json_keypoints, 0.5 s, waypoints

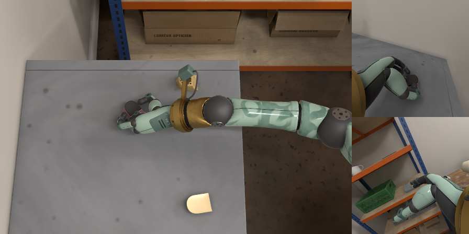R 454 57 327, 51 81 -28, 85 -53 1, 81, tips 13 -10 103, 18 89 104, 3 90 105. L 347 672 21, 61 51 -61, 66 -75 2, 18, tips 14 -18 91, 14 -61 92, 5 -37 60. Camera -105 582 1109, 37 0 -93, 0 -100 0
{"right": {"points": [393.1, -40.8, 359.8, 411.7, 83.5, 326.0, 497.1, 30.3, 327.2], "thumb": [12.6, -10.3, 103.3], "index": [17.8, 89.0, 104.3], "middle": [3.4, 89.6, 105.3]}, "left": {"points": [273.9, 610.6, 94.0, 359.2, 657.8, 21.5, 333.9, 686.6, 20.6], "thumb": [14.1, -17.7, 90.5], "index": [14.0, -60.7, 91.8], "middle": [5.2, -36.7, 60.2]}}

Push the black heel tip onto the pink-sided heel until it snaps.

{"right": {"points": [393.1, -40.8, 359.6, 411.7, 83.5, 326.0, 497.1, 30.4, 327.3]}, "left": {"points": [284.4, 617.2, 110.5, 361.1, 658.8, 25.9, 335.6, 687.7, 25.8], "thumb": [13.9, -17.7, 90.5], "index": [13.4, -60.2, 91.8], "middle": [5.2, -36.6, 61.8]}}
